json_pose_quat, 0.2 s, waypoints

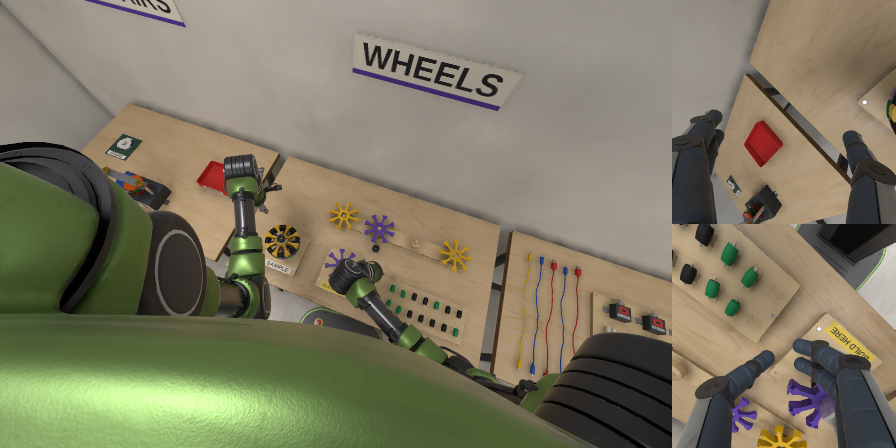R 303 -35 111, 5 -7 -100, -62 78 -8, 20, tips 0 -19 146, 12 18 146, -12 18 147. L 488 404 217, 51 23 -83, -75 -34 -56, 126, tips 0 75 145, 12 -74 147, -12 -74 147. Base. Camera 89 17 1033, 39 11 -91, 27 -96 0
{"right": {"position": [0.303, -0.035, 0.111], "rotation": [0.014, -0.329, 0.943, -0.039], "gripper": 0.020, "thumb": [0.000, -0.019, 0.146], "index": [0.012, 0.018, 0.146], "middle": [-0.012, 0.018, 0.147]}, "left": {"position": [0.488, 0.404, 0.217], "rotation": [0.246, -0.803, 0.519, -0.159], "gripper": 0.126, "thumb": [0.000, 0.075, 0.145], "index": [0.012, -0.074, 0.147], "middle": [-0.012, -0.074, 0.147]}, "base": [0.000, 0.000, 0.000]}

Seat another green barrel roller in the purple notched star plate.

{"right": {"position": [0.311, -0.076, 0.097], "rotation": [0.007, -0.182, 0.982, -0.041], "thumb": [0.000, -0.019, 0.145]}, "left": {"position": [0.488, 0.405, 0.216]}}
